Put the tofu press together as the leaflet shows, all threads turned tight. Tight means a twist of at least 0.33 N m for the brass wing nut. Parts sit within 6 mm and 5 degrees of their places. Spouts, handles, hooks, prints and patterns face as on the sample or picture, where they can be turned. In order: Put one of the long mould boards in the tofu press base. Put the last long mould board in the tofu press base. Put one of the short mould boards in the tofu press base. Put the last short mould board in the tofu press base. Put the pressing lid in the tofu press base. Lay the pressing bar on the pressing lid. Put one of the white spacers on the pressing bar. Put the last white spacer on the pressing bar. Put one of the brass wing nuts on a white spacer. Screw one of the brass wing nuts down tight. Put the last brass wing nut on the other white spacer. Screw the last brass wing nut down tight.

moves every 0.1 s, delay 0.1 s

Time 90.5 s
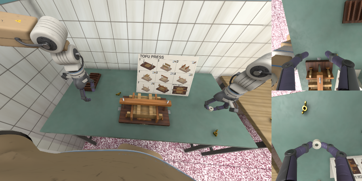C552 R608623317501600501403500524018t500482645i500517645e619531268 L439605327500600500506500600046t500532645i500469646e393516307 E514552

R453460503e477467512
R452466502e472470514
R447471503e467477517
R446483504e466489519
R445493504e463493519
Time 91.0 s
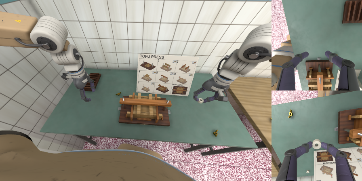C552 R584605319500600501403500524018t500482645i500517645e608517274 L439605327500600500506500600046t500532645i500469646e393516307 E514552

R446499504e460495518
R446499504e459498517
R449498504e461502515
R453500503
R468509501
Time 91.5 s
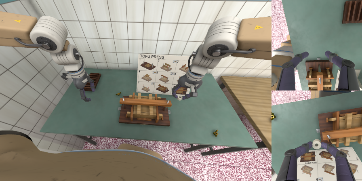C552 R556603322500600501403500524018t500482645i500517645e589514282 L439605327500600500506500600046t500532645i500469646e394516307 E514552

R483516500
R495513499
hold
hold
hold
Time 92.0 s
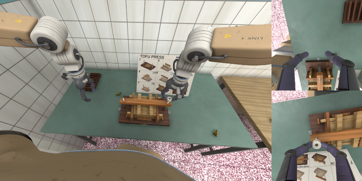C552 R546608322500600500403500524018t500482645i500517645e582518285 L439605327500600500506500600046t500532645i500469646e394516307 E514552

hold
hold
R502499499
hold
R502499498
hold
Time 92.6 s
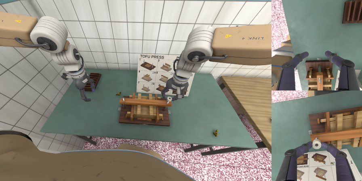C552 R547608322500600501403500524018t500482645i500517645e582518285 L439605327500600500506500600046t500532645i500469646e394516307 E514552

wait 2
R500499498
R500500498
R500503498
R501506499
R501507499
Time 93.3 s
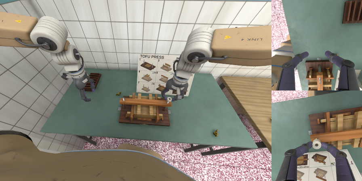C552 R547609322500600501403500524018t500482645i500517645e582519285 L439605327500600500506500600046t500532645i500469646e394516307 E514552

R501506499500500500500
R500504498
hold
hold
hold
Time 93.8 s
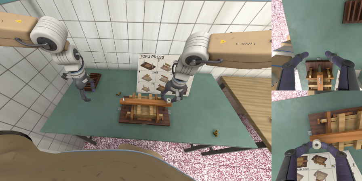C552 R547612322500600500403500524018t500482645i500517645e582521286 L439605327500600500506500600046t500532645i500469646e394516307 E514552

R501501499
R501504499
R501508498
R501510498
R501507498
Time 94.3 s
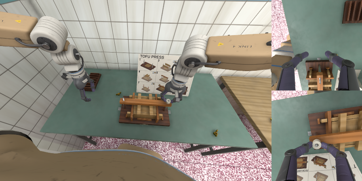C552 R547615322500600500403500524018t500482645i500517645e582522286 L439605327500600500506500600046t500532645i500469646e394516307 E514552

R501503498t500511496i500485494
R501500499500500500500t500504499i500495499
Rt500499500i500501500
Rt500496500i500503500
Rt500495500i500505500
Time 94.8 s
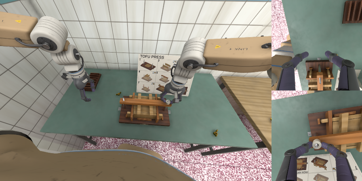C552 R547616322500600500403500524021t500481645i500519646e581524287 L439605327500600500506500600046t500532645i500469646e394516307 E514552

Rt500491500i500508500
Rt500490501i500510501
Rt500491501i500510501
Rt500498501i500510502
hold
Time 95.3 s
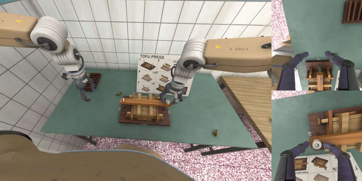C552 R547616322500600500403500524039t500470646i500526645e581524287 L439605327500600500506500600046t500532645i500469646e394516307 E514552

Rt500502500i500508502
Ri500507502
hold
R500499498
R500495498i500506502
R500490498
R502480498i500499500
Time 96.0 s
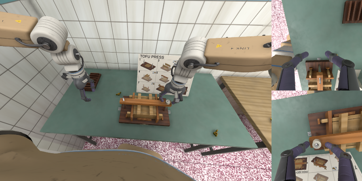C552 R547615322500600500403500524044t500472646i500533647e582523286 L439605327500600500506500600046t500532645i500469646e394516307 E514552

R505473497i500495499
R517478493
R531488488i500496499e526488490
R543495483
R551497480
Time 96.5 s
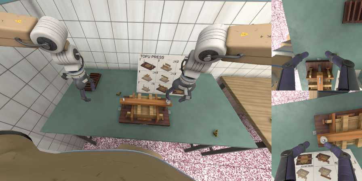C552 R555606319500600500403500524040t500472646i500528647e588517283 L439605327500600500506500600046t500532645i500469646e394516307 E514552

R553499480
R553499480
R553500480
R554500479e535499473
R553502480e531501473
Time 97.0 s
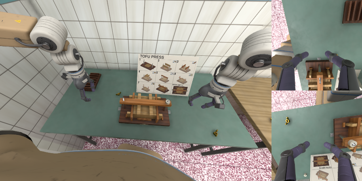C552 R582607310500600500403500524039t500472646i500528646e611515272 L439605327500600500506500600046t500532645i500469646e393516307 E514552

R552505480e529503472
R553508480
R552510481
R554512480501500499500
R552512480503501499500
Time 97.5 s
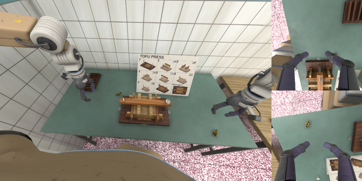C552 R609611301499600500403499524039t500472646i500528646e627518256 L439605327500600500506500600046t500532645i500469646e393516307 E514552

R552512480505501498500
R552512480506501497500e520518463
R551513480507501497500e518524462
R552513479508502497500e515524460
R553513479509502497500e511523461
